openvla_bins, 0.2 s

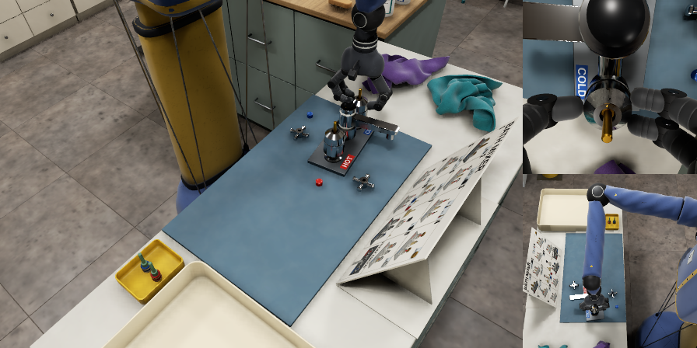R 268 -196 1211, 7 67 74, -84 -36 41, 44, tips 0 -38 162, 15 29 160, -15 29 159. Camera 885, -7 -67 -74

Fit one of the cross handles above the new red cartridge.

126 116 113 128 126 125 78 128 128 127 128 132 128 128 131 128
